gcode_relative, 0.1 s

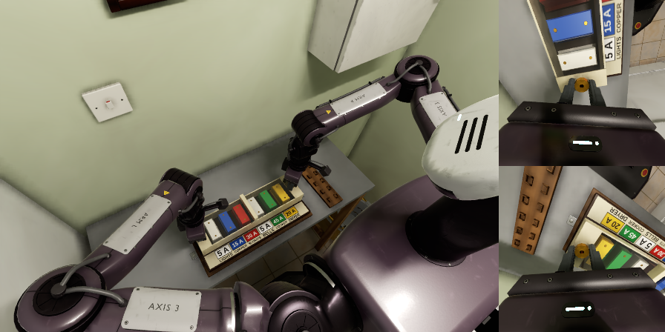R 406 -82 950, 0 0 -100, -56 83 0, 27. L 404 273 950, 0 0 -100, -96 27 0, 26. Base. Camera 83 298 1734, 48 -30 -82, -51 -86 2

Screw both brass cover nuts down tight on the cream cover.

T1 G91 G1 X0.0 Y0.0 Z0.0 A0.0 B0.0 C-6.1 S37.0
T2 G91 G1 X-0.4 Y-0.1 Z0.3 A0.0 B0.0 C-6.1 S36.4
